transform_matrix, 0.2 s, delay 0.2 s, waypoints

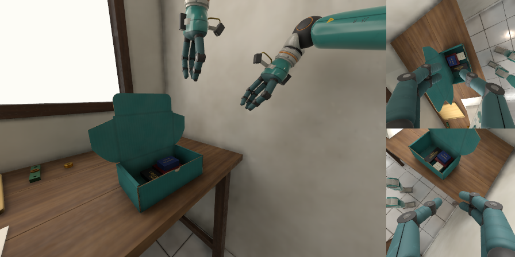R 623 -223 256, 16 53 -83, 99 -11 12, 32, tips 0 -25 145, 12 24 147, -12 24 147. L 609 -32 346, 23 6 -97, -93 -27 -24, 34, tips 0 26 145, 12 -25 146, -12 -25 147. Base. Head -4 14. Camera 201 -6 281, 97 -7 -24, -7 -100 0
right matrix: 0.025 0.986 0.162 0.623 0.839 -0.109 0.534 -0.223 0.544 0.122 -0.830 0.256; gripper: 0.032; thumb: 0.000 -0.025 0.145; index: 0.012 0.024 0.147; middle: -0.012 0.024 0.147
left matrix: 0.273 -0.933 0.232 0.609 -0.962 -0.267 0.059 -0.032 0.007 -0.239 -0.971 0.346; gripper: 0.034; thumb: 0.000 0.026 0.145; index: 0.012 -0.025 0.146; middle: -0.012 -0.025 0.147
base: 0.000 0.000 0.000
head: -0.068 0.245

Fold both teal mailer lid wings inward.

right matrix: 0.036 0.985 0.166 0.623 0.835 -0.121 0.537 -0.224 0.549 0.119 -0.827 0.256; index: 0.012 0.023 0.147; middle: -0.012 0.022 0.147
left matrix: 0.285 -0.930 0.232 0.609 -0.959 -0.277 0.069 -0.032 0.000 -0.242 -0.970 0.346; index: 0.012 -0.025 0.147
base: 0.039 -0.058 0.225
